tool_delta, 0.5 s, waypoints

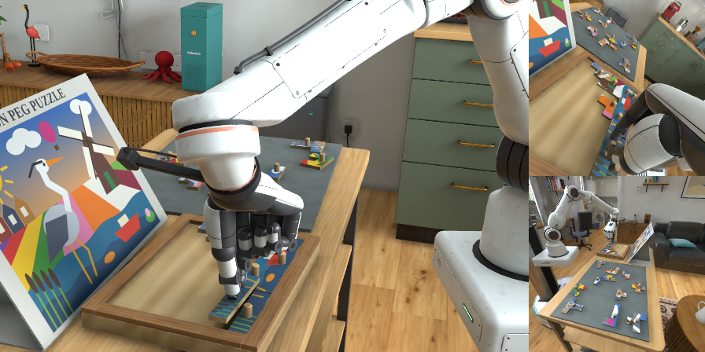R -23 471 802, 0 100 0, 32 1 95, 0, tips 21 53 177, 23 82 178, 9 63 96, -14 59 85, -31 58 77. Base. Camera 1301, 1 37 93, 100 -3 0

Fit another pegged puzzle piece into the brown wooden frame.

R500501506500500499500t501505499i501496498m500500500r500500500l501500500 B500500500
